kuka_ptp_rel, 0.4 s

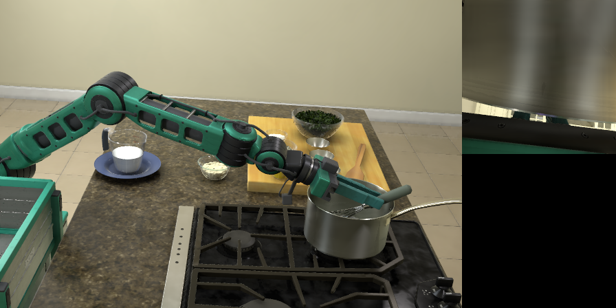R joints 116 48 9 60 -14 5 -11, -9 -1030 151, -4 -94 -34, 100 -4 0, 21. Camera -1306 -664 849, 91 -1 -42, 2 -100 6

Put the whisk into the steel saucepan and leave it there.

GRIP(44.1)
